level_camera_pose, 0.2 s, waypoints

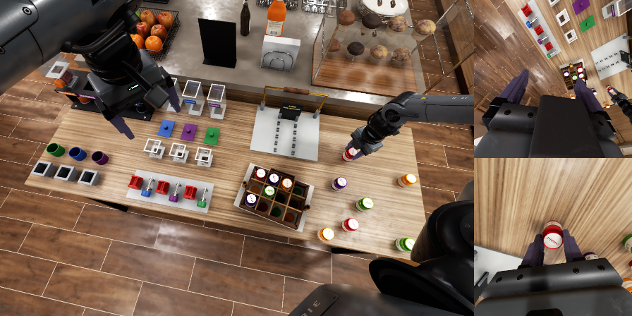R 468 789 376, -1 100 0, 39 0 -92, 38. L -170 361 248, 0 100 0, 80 0 60, 94. Base. Camera 1605, 0 91 40, 100 0 0
R617697344499600500539500408038 L458590312500600500580500560094 B500500500

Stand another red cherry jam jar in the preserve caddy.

R617697344499600500539500408028 L457590312
